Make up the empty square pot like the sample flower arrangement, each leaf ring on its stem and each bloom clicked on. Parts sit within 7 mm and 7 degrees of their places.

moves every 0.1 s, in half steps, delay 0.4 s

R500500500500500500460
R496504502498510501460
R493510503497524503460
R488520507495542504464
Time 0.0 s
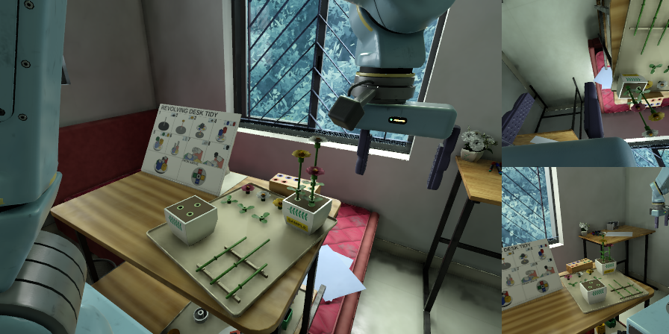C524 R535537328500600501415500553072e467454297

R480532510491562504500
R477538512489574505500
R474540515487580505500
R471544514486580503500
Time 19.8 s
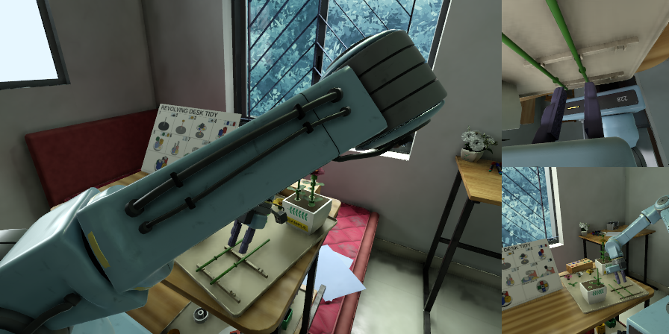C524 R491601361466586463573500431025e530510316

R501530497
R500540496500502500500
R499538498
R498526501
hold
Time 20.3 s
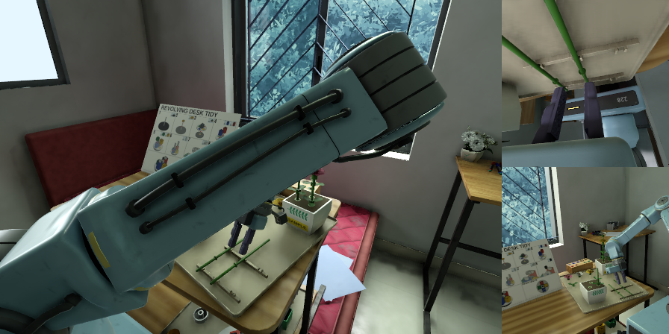C524 R491603361466587463573500431025e530511317

hold
hold
R500500500500500500481
hold
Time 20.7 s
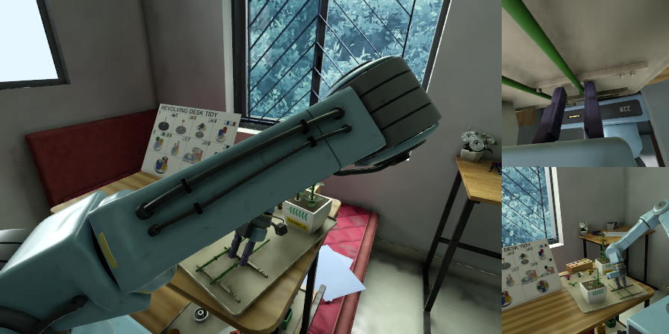C524 R491610360465587464572500431025e531515319

hold
hold
hold
hold
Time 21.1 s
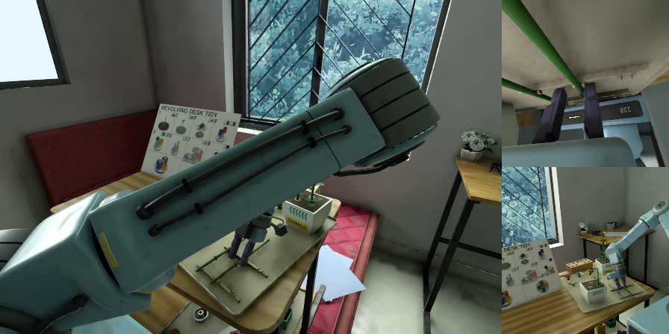C524 R491609360465587464572500431019e531515319

R502492499500500500497
R502478499
R502458510501502491500e487464494
R505442528504506477500
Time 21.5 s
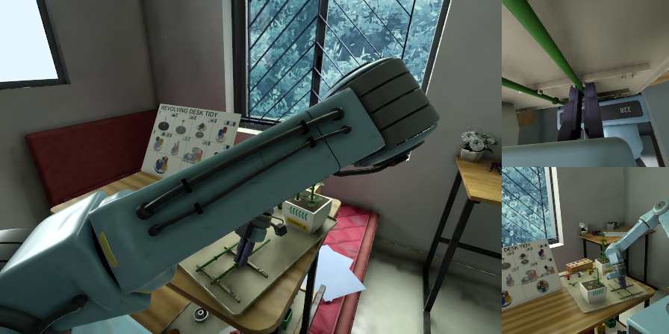C524 R491609361465587464572500431005e531515319

R505432545505510465500
R505426554508514456500
R501424562512516450500
R496424564514516449500e417418534
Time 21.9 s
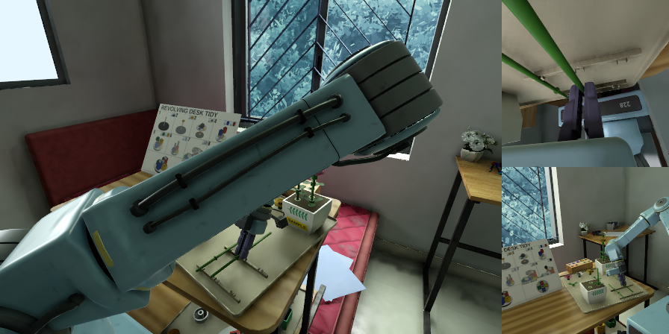C524 R492601363472590466570495429004e528507319

R488426565516516448500e413428535
R480428562518516448500e409436537
R471432557520516449500
R462438554524518447500
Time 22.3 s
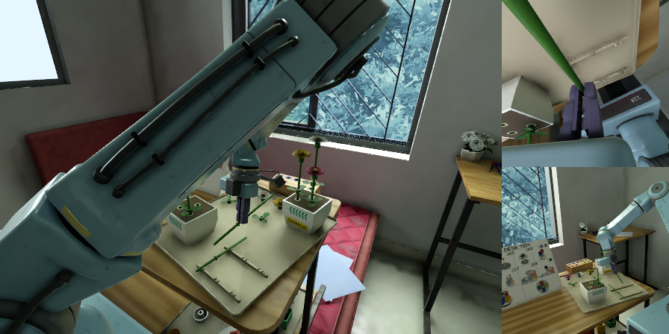C524 R492585376502597475556478420004e511488326

R450446548527518444500
R442456539527516444500
R440470527529516445500e408490550
R436482517534514445500e417504555
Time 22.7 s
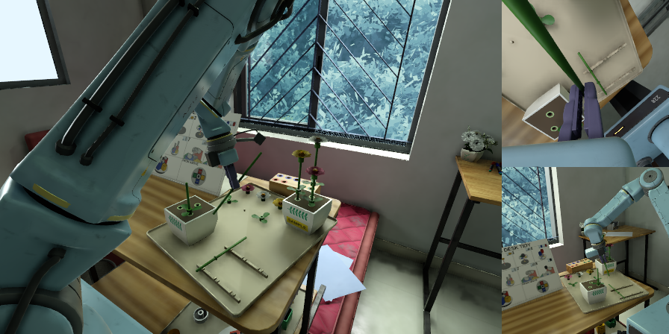C524 R485570389538592487535473410004e490476334

R437496510534510450500e425518559
R445508503528508458500e433526558
R456516498522506469500
R471522497512502482500
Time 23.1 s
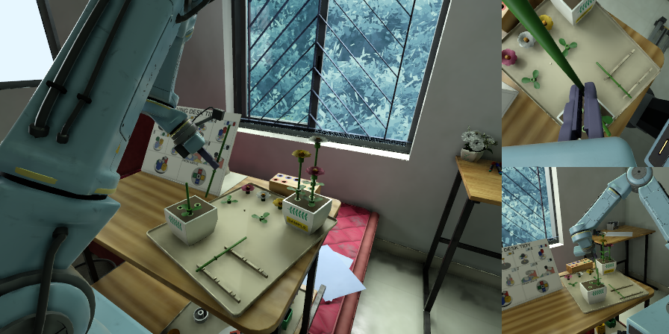C524 R472563395571570499514485402004e470473345

R485520495
R495512498501500497500
hold
hold
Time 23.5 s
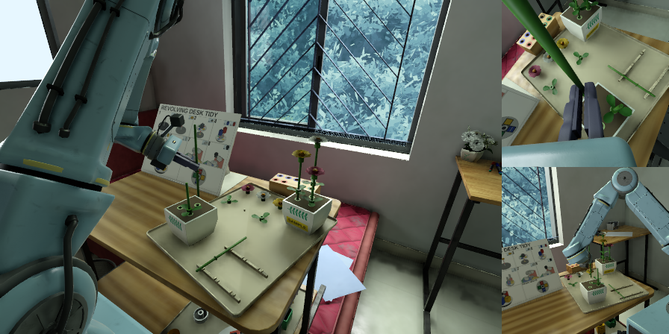C524 R462565395586551506508500400004e458478355

hold
hold
R500512500
R503524501498502501500
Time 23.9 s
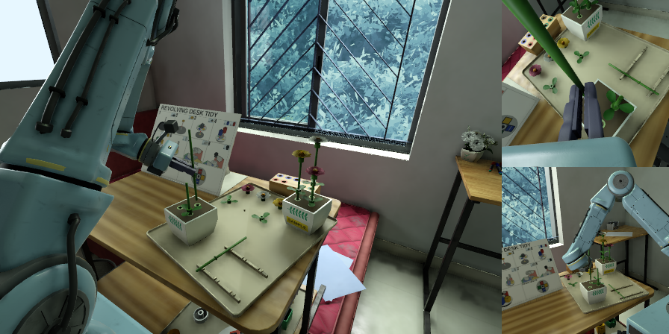C524 R462567395587549507508500400004e457479357

R503530501
R500530500
R497534499
R500538500e508530525
R500532500
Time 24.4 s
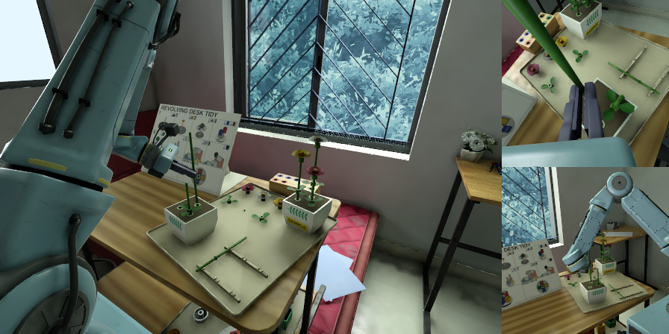C524 R462570395587550506507499400004e457482360

R500522500
R499510498
hold
hold
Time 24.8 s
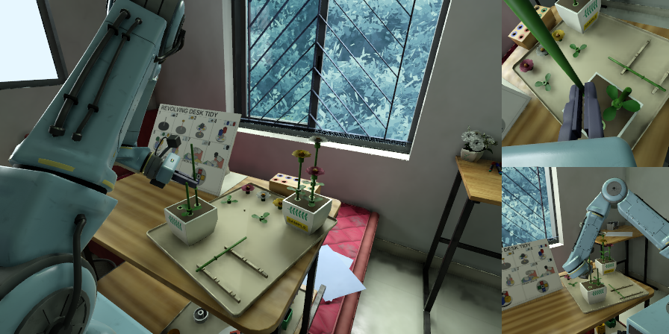C524 R462577395587550506507499400004e457487363

R500500500500500500500
hold
hold
hold
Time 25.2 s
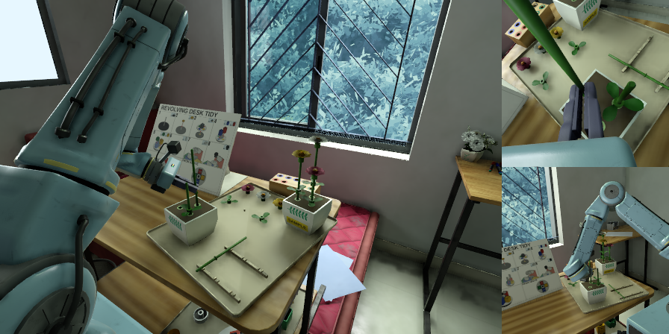C524 R462579395587549506507500400004e457489365

R500500500500500500519
hold
hold
hold
hold
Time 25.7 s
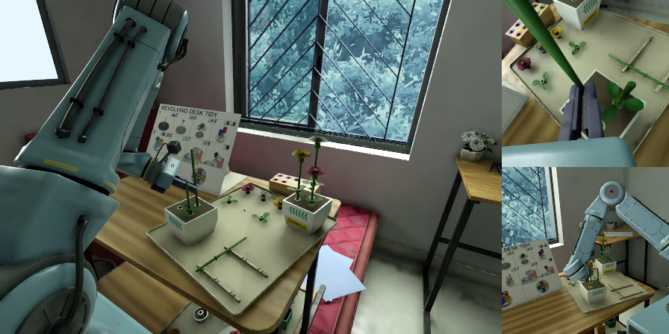C524 R462579395587549506507500400004e457489365

R501500497
R500500496
R491494493
R475486493
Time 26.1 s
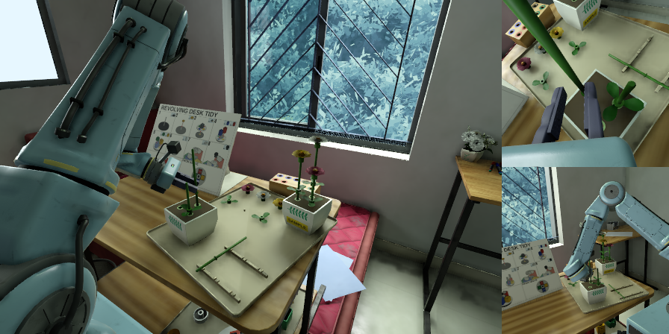C524 R462579395587549506507500400025e457489365

R456476488499500503500
R442466480496498506500
R433462462488496518500e494464470
R433462445482494531500e519456456
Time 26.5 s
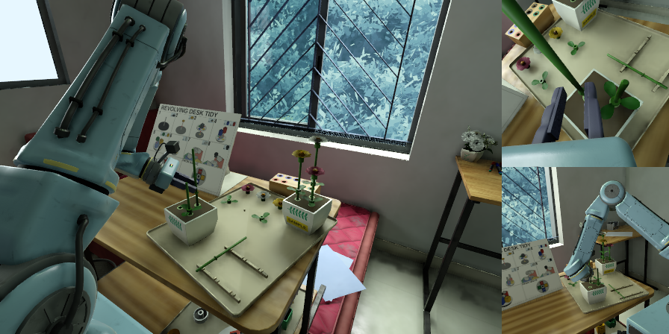C524 R459578393587549506507500400025e456487364

R453470433476490542500e549452439
R474478426471484551500e560442419
R506490431472482553500e556436399
R528498437475482551500e550438389
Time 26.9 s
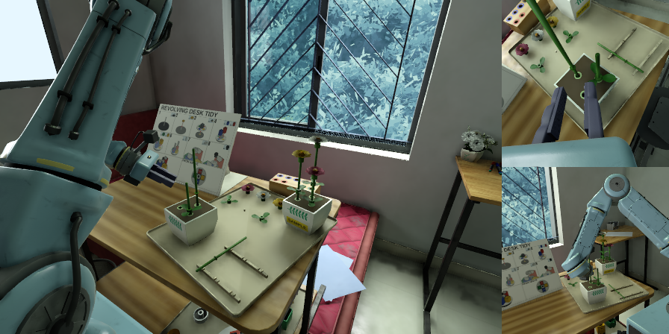C524 R447571387582558505510495401025e453482360

R546508449477482550500e544448389
R564518461480480551500e542462401
R576526474484480550500e546480421
R580532485487482548500e564502450
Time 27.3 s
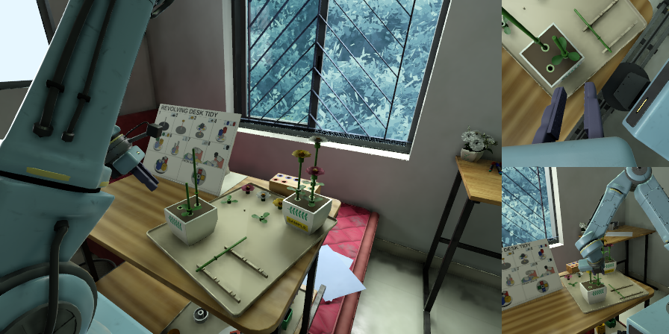C524 R445567371552585498529481406025e466467337

R582538495489482548500e598530471
R581548502490480545500e630560486
R577560508492478544500
R565572510494480543500
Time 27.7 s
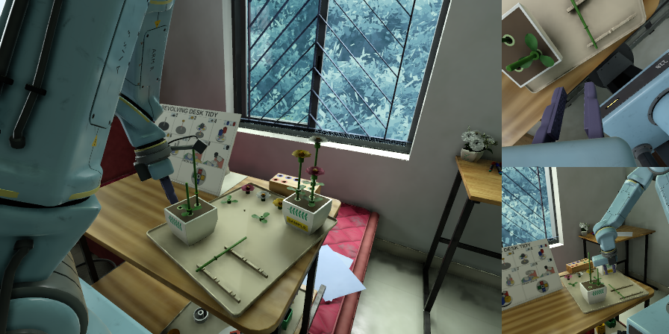C524 R460573364518598491549483415025e477462321

R551578509496482543500
R532576509498484538500e605616498
R517564506499486529500e580602500
R508548503499490520500
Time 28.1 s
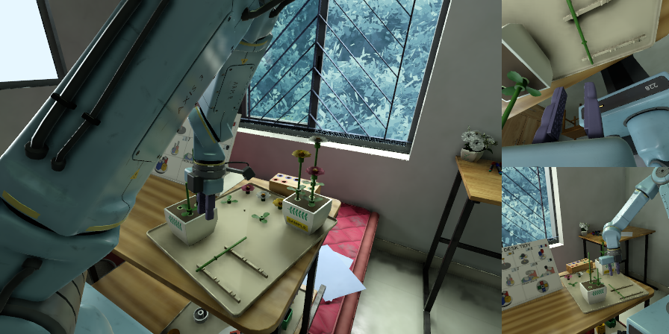C524 R477585366486598485565498424025e506480319

R500530500501494513500
hold
R500502500
hold
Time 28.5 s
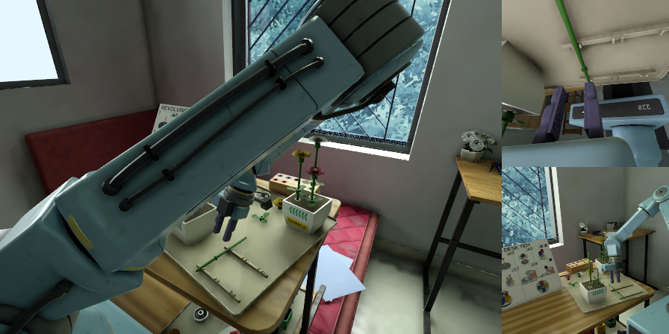C524 R482598367467592481571512431025e522498319

hold
R498520501
R496540500500502500500
R496542502
R496532502
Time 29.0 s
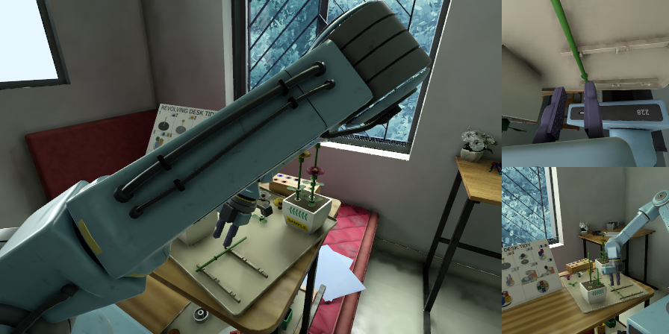C524 R482601367463591481572515432025e526503319

R499518503
hold
R500500500
hold
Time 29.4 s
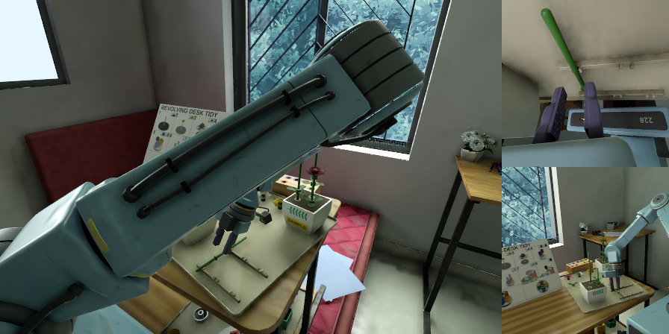C524 R481608368463591481571515431025e527509322

R500500500498500501481
hold
R500500500500500500500
hold
hold
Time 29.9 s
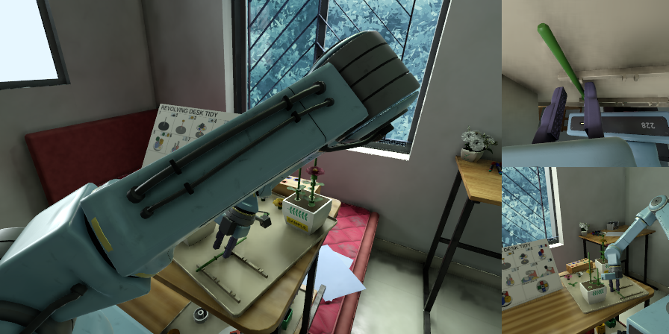C524 R481610368463591482571515431025e527509323

hold
R501498497500500500497
R501484497
R501462497499500498500
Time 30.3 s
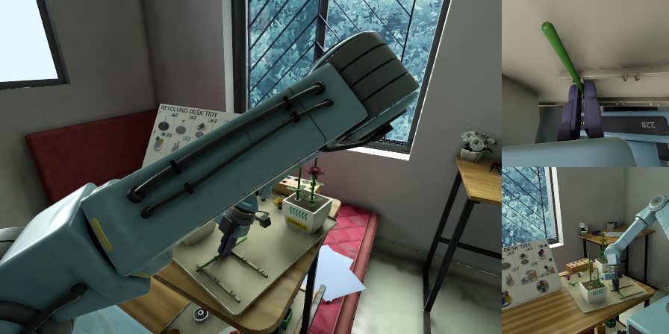C524 R481610368463591481571515431005e527509323

R497434497501502493500
R487414494501506487500
R475404491500510474500
R465406488501514465500e406384486
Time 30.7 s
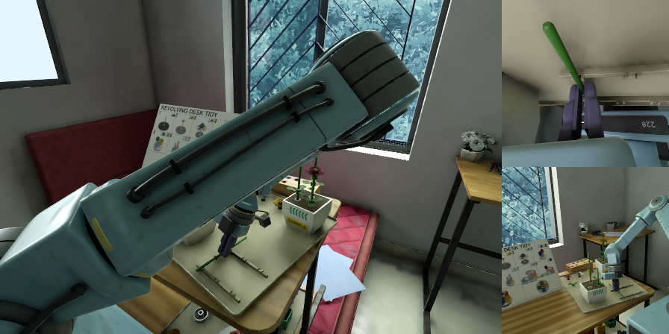C524 R481607368463591481571515431004e526506321

R455414490504516457500e392390490
R451422492505518453500e376396497
R444430501508520449500e357406509
R441440509511522446500e353424516
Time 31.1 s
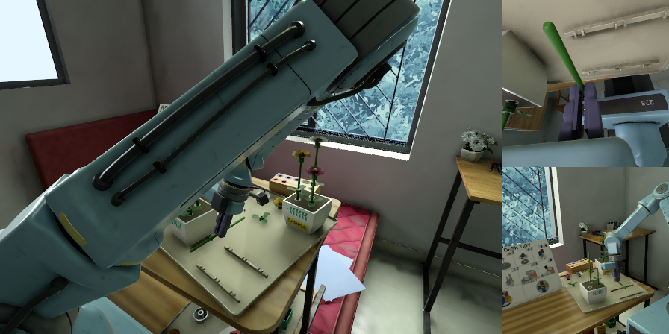C524 R477588366476596484569505427004e511484317

R447454519511522448500e377454526
R457468528512518454500e421484539
R463476532513516458500e456506552
R465482542516518455500e473524576
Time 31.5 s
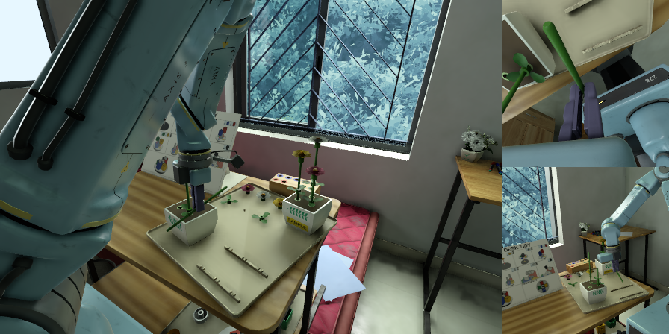C524 R465572365511599490555486418004e482463318

R469490556520518449500e472542600
R475500566525518445500e464558614
R482508572530518440500e453572623
R488514567531516442500e439574611
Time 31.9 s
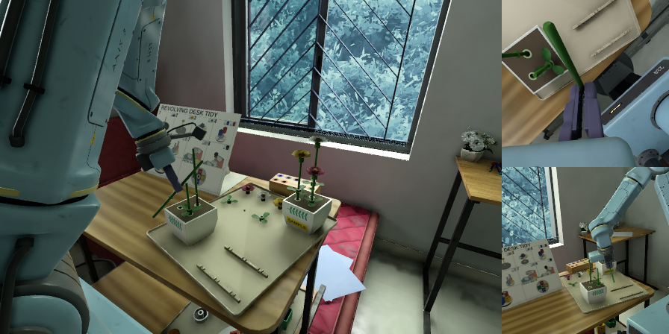C524 R456565371544590496536478410004e469463330

R495520552528512447500e424560585
R500520532523508456500e424542557
R504514516516504470500e443528534
R504510505508502484500
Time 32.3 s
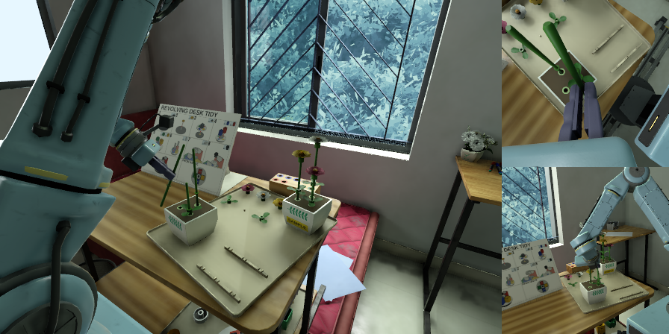C524 R451565386576565503515487402004e459477354

R503504501503500492500
hold
hold
hold
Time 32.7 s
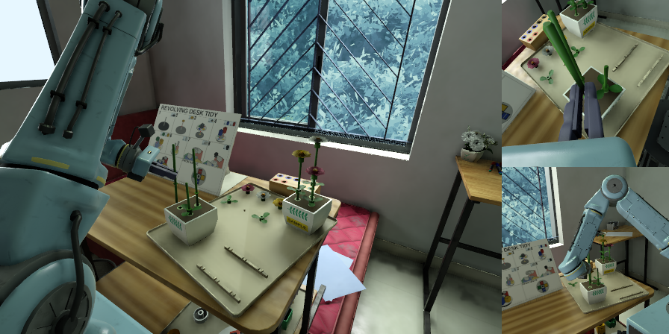C524 R451568392591540507507499400004e447484363

R500512500
R499524498
R500528500500502500500
R500528500
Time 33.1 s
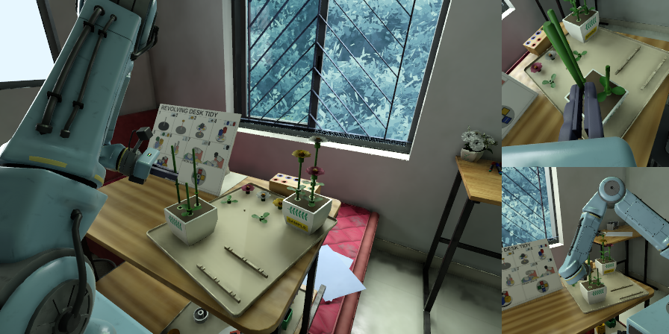C524 R451569392592538507508500400004e446485363

R500534500
R500538500
R500532500
R500520500
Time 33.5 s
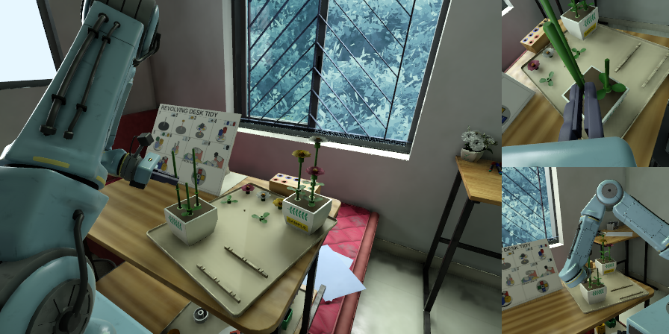C524 R451574392592538506507500400004e446489367

R499510498
hold
R500504500
hold
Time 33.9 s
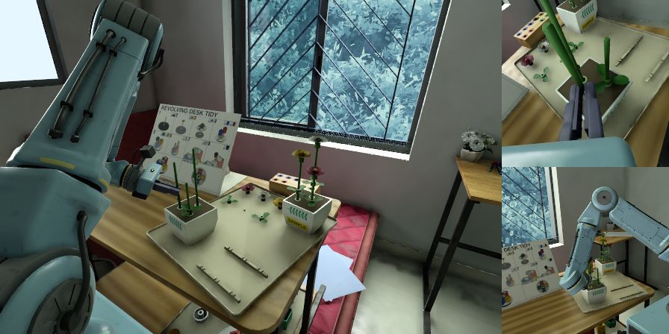C524 R451580392592538506507500400004e445493370

R500500500500500500500
hold
hold
hold
R500500500500500500520
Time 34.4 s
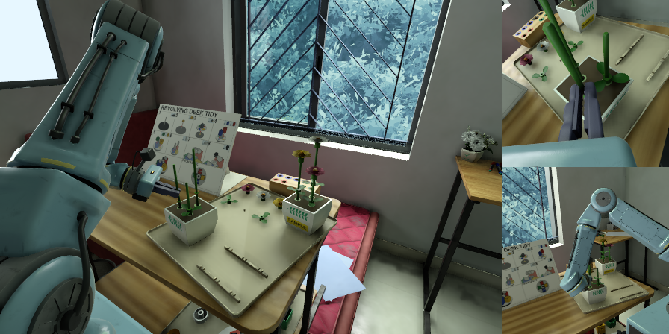C524 R451581392592538506507500400004e445494370

hold
hold
hold
hold
R501500497
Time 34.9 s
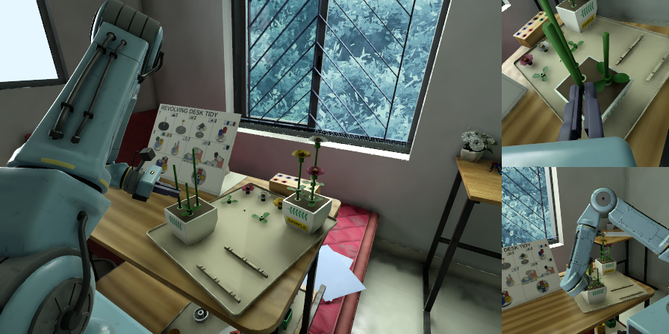C524 R451581392592538506507500400008e445494370

R500500494
R491496493
R478490494
R467490505498498505500
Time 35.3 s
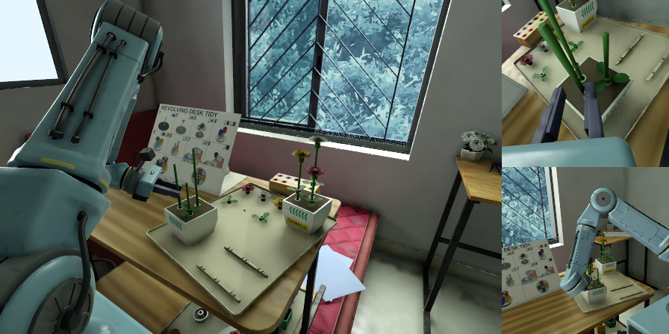C524 R451581392592538506507500400026e445494370

R463496521493496514500
R472506544487494527500
R484518567483488537500e554508504
R500528580481484542500e574518507
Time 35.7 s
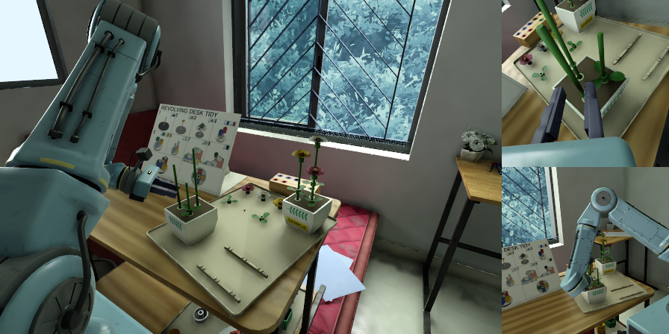C524 R449580390592538506507500400026e443493370

R515536585481482544500e585526507
R533538582484480545500e596530502
R550540575486480545500e604534495
R564540562487480542500e610538488
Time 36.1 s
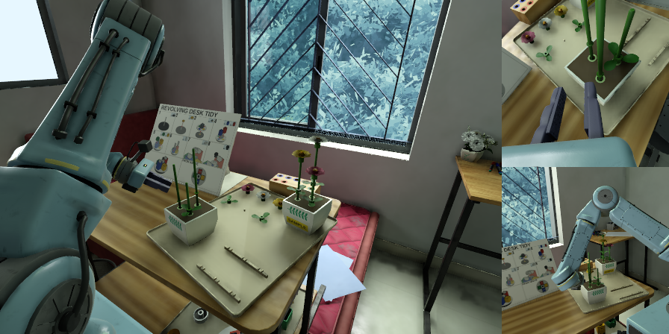C524 R442582401581558507515492401026e452494370

R574540550489478541500e615540479
R579538535491476542500e618540467
R581538523493476542500e615544460
R575534515495480536500e600544459
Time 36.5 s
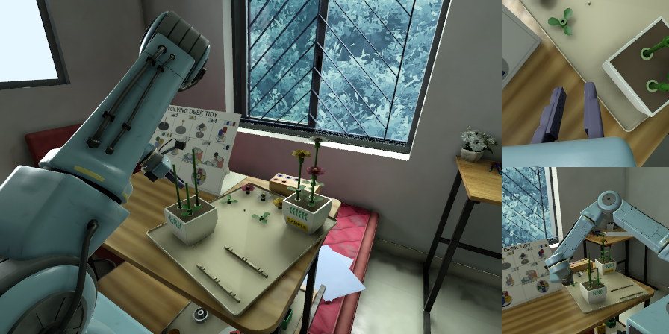C524 R448589417560579508530487406026e467499370

R565528506497484529500e584542462
R548522500498488520500
R532518498498492512500
R514510498
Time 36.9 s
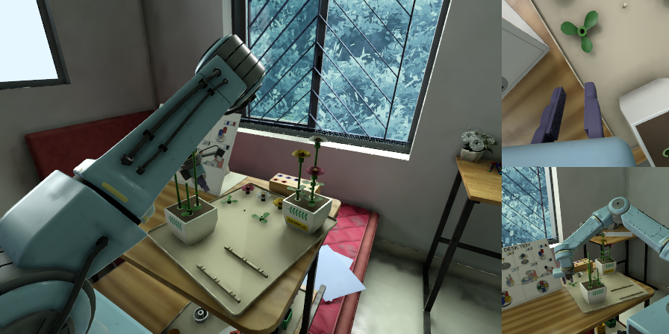C524 R467598426528596510551494414026e497511362

R504504500501500502500
hold
hold
R498514496
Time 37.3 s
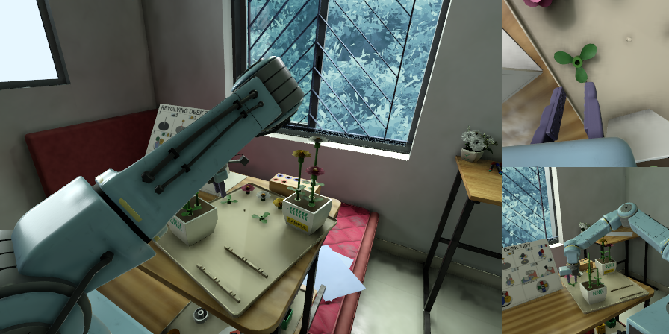C524 R476602426514598510558499419026e505516358

R499530492
R500536494
R499532498
R498520501
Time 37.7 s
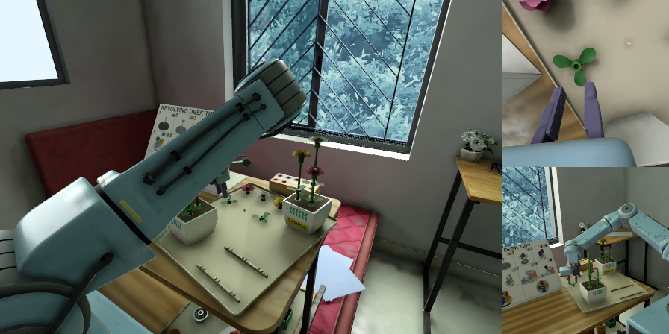C524 R476602426514599510558500419026e505516358

R499508503
hold
R500502500
hold
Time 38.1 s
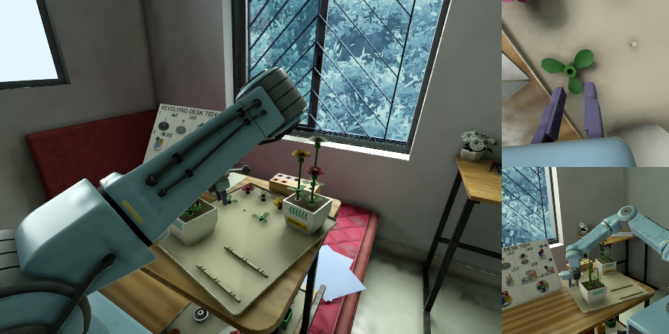C524 R476610425514599510558500419026e506520359

hold
R500500500500500500489
hold
hold
hold
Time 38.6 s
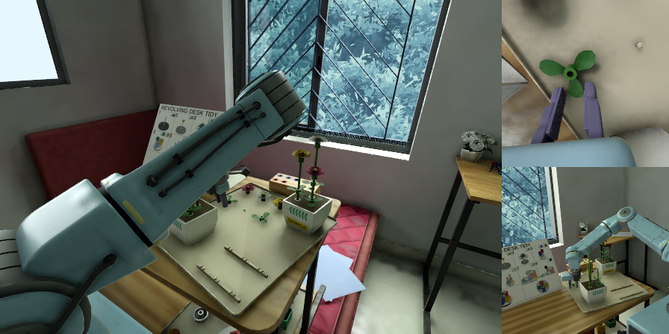C524 R476610425514599510558500419026e506520360

R500498500
R500486500
R497470499e501482491
R488450496e497472488
